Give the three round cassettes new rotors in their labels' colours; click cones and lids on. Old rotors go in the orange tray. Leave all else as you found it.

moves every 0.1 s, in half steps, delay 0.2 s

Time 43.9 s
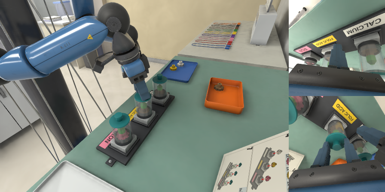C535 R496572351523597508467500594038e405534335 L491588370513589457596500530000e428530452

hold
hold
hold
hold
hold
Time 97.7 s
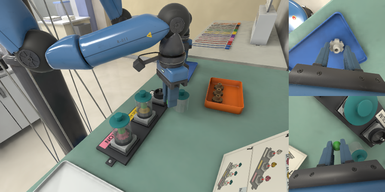C535 R516576343500600500467500594020e437527337 L549596464500600500596500529038e472529442

L500498500500500500462
hold
hold
hold
hold
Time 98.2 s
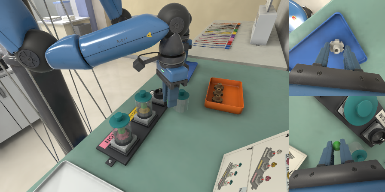C535 R516576343500600500467500594020e437527337 L549596464500600500596500529034e472529442

hold
hold
hold
L499494498
L499482498
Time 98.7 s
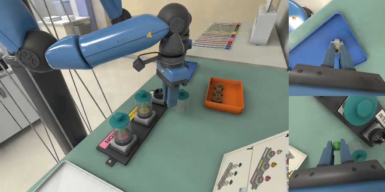C535 R516576343500600500467500594020e437527337 L549596464500600500596500529017e472529442

L498462496
L496440493
L487436469
L471448434
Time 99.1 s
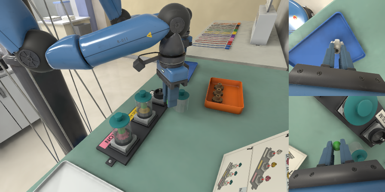C535 R516576343500600500467500594020e437527337 L548588463500600501596500529017e471530441

L460462411
L455470402
L456476399
L456482399
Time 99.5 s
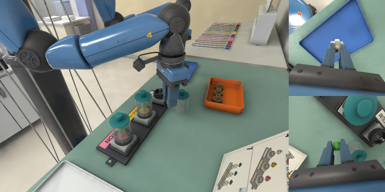C535 R516576343500600500467500594020e437527337 L541578445500600501596500529017e462532436

L456490399
L456496399
L455500397
L453502398
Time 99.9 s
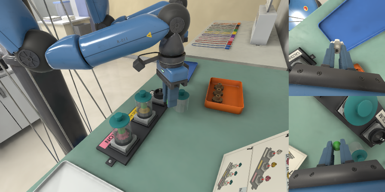C535 R516576343500600500467500594020e437527337 L530575420500600501596500529017e454533433

L455502397
L455500397
L455500397
L455502397
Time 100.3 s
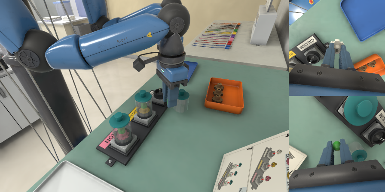C535 R516576343500600500467500594020e437527337 L520575397500600501596500529017e450533432

L460504406
L467508425
L478508451
L489504479
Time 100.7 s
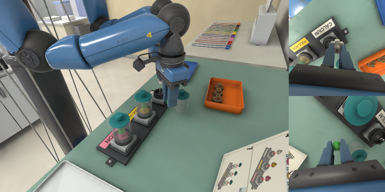C535 R516576343500600500467500594020e437527337 L512577379500600501596500529017e452533429

hold
hold
L500500500
L500504500
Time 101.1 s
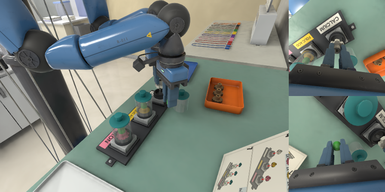C535 R516576343500600500467500594020e437527337 L511577377500600500596500529017e452533428

L500510500
L501518502
L501524502
L500526500
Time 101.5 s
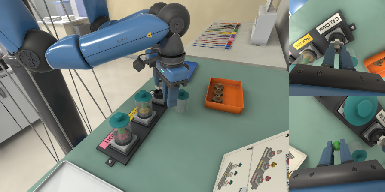C535 R516576343500600500467500594020e437527337 L511580377500600501596500529017e452533429

L500526500
L498530501
L497528504500498500500
hold
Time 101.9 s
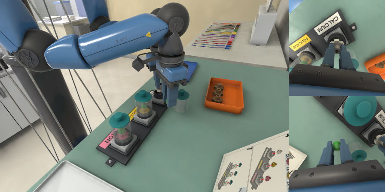C535 R516576343500600500467500594020e437527337 L511584378500600500596500529016e451533429

hold
hold
hold
L500508500
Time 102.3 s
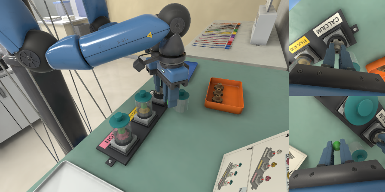C535 R516576343500600500467500594020e437527337 L511585377500600500595500530016e451533429

L500518500500500500514
hold
L501506502
hold
